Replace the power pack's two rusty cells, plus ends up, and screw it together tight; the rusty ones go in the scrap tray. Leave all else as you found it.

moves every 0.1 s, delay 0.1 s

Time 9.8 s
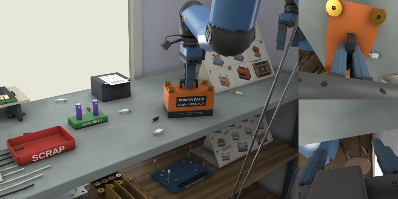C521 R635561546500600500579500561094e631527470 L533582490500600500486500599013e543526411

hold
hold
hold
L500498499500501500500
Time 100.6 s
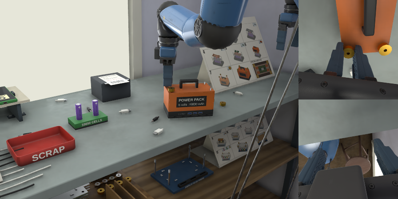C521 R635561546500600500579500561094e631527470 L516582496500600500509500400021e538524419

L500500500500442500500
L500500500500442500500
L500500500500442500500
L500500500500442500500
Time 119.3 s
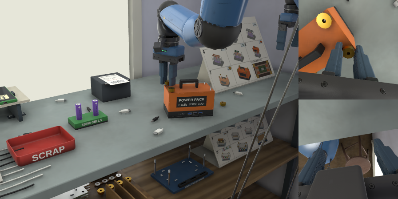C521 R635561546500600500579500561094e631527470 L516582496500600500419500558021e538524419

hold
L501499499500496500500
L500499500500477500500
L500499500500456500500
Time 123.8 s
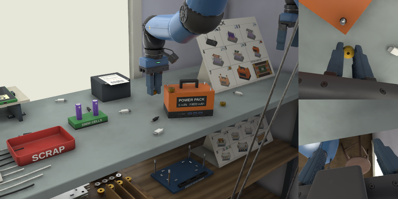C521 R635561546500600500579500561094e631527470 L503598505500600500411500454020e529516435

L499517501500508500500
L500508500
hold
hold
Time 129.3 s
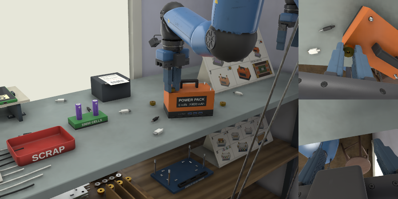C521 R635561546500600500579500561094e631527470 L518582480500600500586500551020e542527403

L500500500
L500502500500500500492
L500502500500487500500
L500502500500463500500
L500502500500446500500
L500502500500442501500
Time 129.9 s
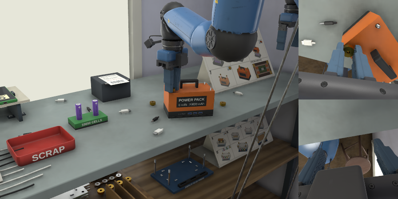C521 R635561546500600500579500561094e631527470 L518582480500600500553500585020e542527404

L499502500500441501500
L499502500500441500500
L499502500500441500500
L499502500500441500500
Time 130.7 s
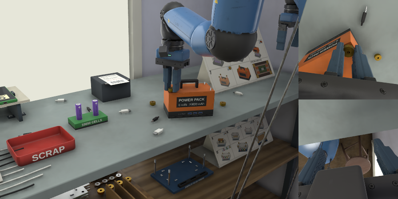C521 R635561546500600500579500561094e631527470 L518582480500600500405500532020e542527404

L500502499500442500500
L500502499500442500500
L500502499500441500500
L500502499500441500500
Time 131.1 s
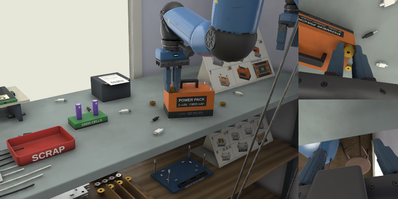C521 R635561546500600500579500561094e631527470 L518582480500600500415500447020e542527404

L500502499500441500500
L500502499500441500500
L501502500500441500500
L501502500500441500500
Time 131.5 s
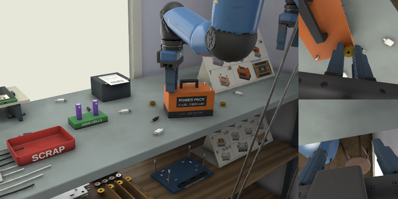C521 R635561546500600500579500561094e631527470 L518582480500600500489500401020e542527403

L501502500500441500500
L501502500500441500500
L501502500500441500500
L500502500500441500500
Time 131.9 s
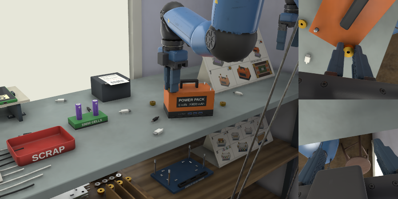C521 R635561546500600500579500561094e631527470 L518582480500600500571500429020e542527403

L500502500500441500500
L500502500500441500500
L500502500500455500500
L500502501500479500500
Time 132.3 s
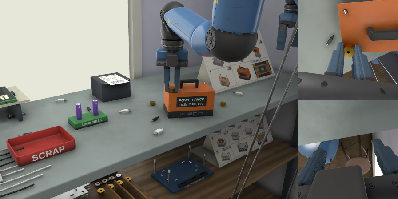C521 R635561546500600500579500561094e631527470 L518582480500600500600500503020e542527403

L500502501500494500500
hold
hold
L500502500500500500511
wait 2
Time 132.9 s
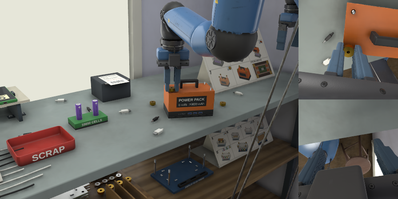C521 R635561546500600500579500561094e631527470 L518582480500600500600500508020e542527403

hold
hold
hold
L500500500500513500500
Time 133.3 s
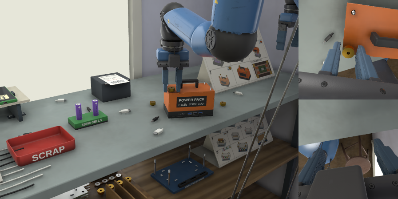C521 R635561546500600500579500561094e631527470 L518582480500600500600500508031e542527403

L500500500500537500500
L500500500500553500500
L500500500500557500500
L500499500500558500500
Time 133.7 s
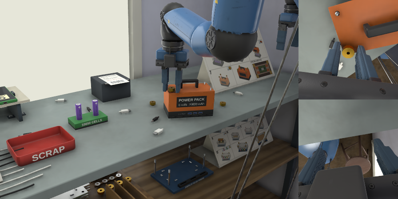C521 R635561546500600500579500561094e631527470 L518583480500600500587500450031e542527403

L500499500500558500500
L500500500500558500500
L500500500500558500500
L500500500500559500500
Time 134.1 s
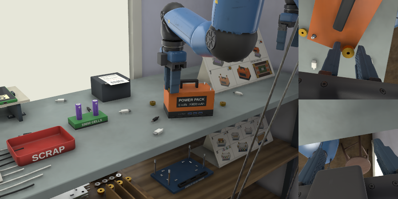C521 R635561546500600500579500561094e631527470 L518582480500600500516500401031e542527403

L500500500500559500500
L500500500500558500500
L500500500500558500500
L500500500499558500500
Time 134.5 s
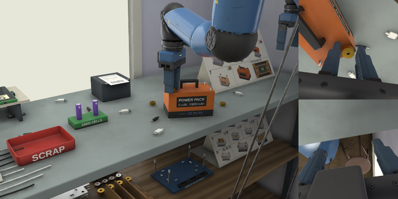C521 R635561546500600500579500561094e631527470 L518583480500600501432500426031e542527403

L500500500499558500500
L500499500500558500500
L500499500500558500500
L500500500500558500500
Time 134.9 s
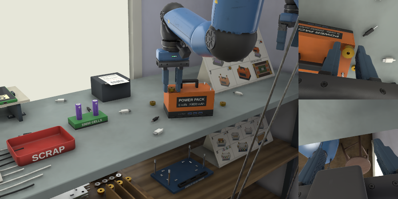C521 R635561546500600500579500561094e631527470 L518582480500600500400500507031e542527403

L500500500500558500500
L500500499500558500500
L500500499500558500500
L500500500500558500500
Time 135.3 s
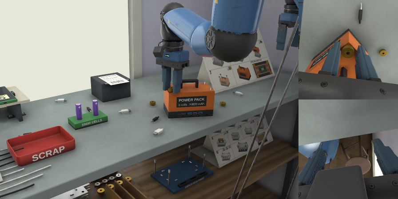C521 R635561546500600500579500561094e631527470 L518583480500600500443500582031e542527403

L500499500500558500500
L500499500500558500500
L500500500500558500500
L500500500500559500500
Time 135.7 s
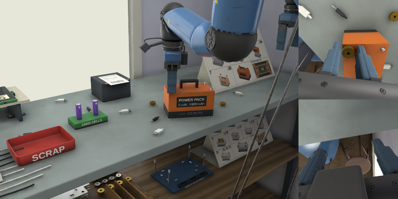C521 R635561546500600500579500561094e631527470 L518582480500600500528500596031e542527403

L500500500500558500500
L500500500500545500500
L500500500500521500500
hold
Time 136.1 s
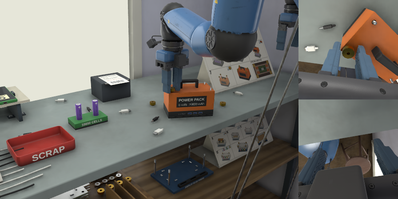C521 R635561546500600500579500561094e631527470 L518583480500600500586500552031e542527404

hold
L500499500500500500482
hold
hold
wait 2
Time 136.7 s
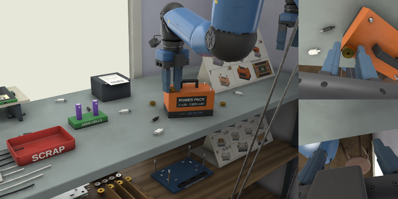C521 R635561546500600500579500561094e631527470 L518582480500600500586500551025e542527404

hold
L500500499500496500500
L501500499500475500500
L501500499500453500500
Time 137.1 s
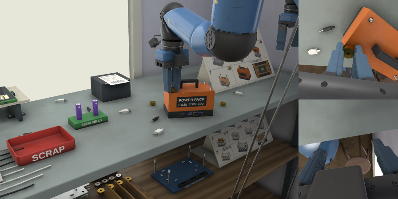C521 R635561546500600500579500561094e631527470 L518582480500600500582500558021e542527404

L501500499500444500500
L501500499500442500500
L501500499500442500500
L501500500500442500500
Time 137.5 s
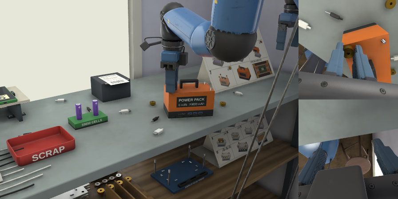C521 R635561546500600500579500561094e631527470 L518582480500600500510500599021e542527403

L501500500500442500500
L501500500500442500500
L501500500500441500500
L501500500500442500500
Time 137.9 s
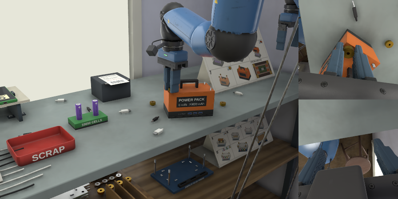C521 R635561546500600500579500561094e631527470 L518582480500600500429500570021e542527403

L501500500500442500500
L501500500500442500500
L501500500500442500500
L501500500500441500500
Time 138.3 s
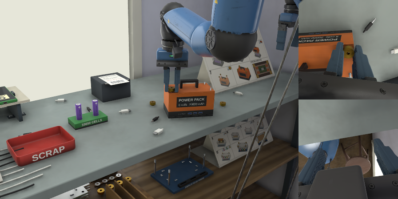C521 R635561546500600500579500561094e631527470 L518582480500600500401500488021e542527403

L500500500500442500500
L500500500500442500500
L500500500500441500500
L500500500500442500500
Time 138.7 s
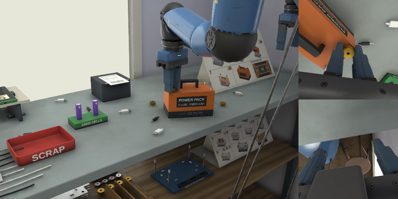C521 R635561546500600500579500561094e631527470 L518582480500600500447500415021e542527403

L500500500500442500500
L500500500500442500500
L500500500500442500500
L500500500500442500500
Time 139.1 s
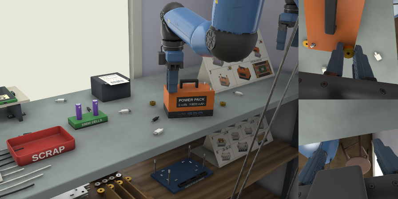C521 R635561546500600500579500561094e631527470 L518582480500600500533500406021e542527403

L500500500500441500500
L500500499500442500500
L500500499500442500500
L500500499500446500500
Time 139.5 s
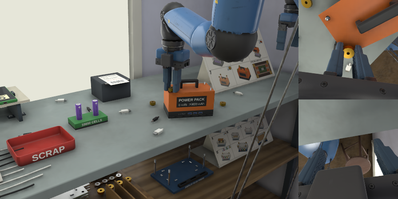C521 R635561546500600500579500561094e631527470 L518582480500600500594500467021e542527403

L501500499500466500500
hold
hold
L501500499500500500500
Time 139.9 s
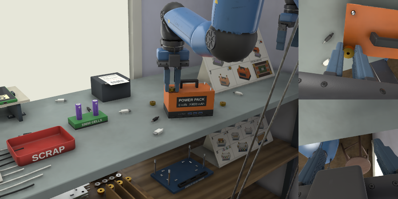C521 R635561546500600500579500561094e631527470 L518582480500600500600500508021e542527403

hold
L500500499500500500510
L500500499500501500509
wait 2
L501500500500500500500
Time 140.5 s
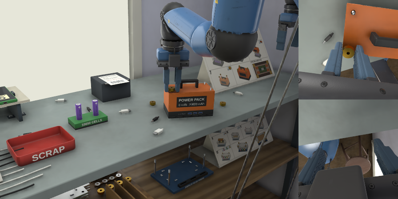C521 R635561546500600500579500561094e631527470 L518582479500600500600500508030e542527403

hold
L500500500500504500500
L499500500500525500500
L500500500500547500500
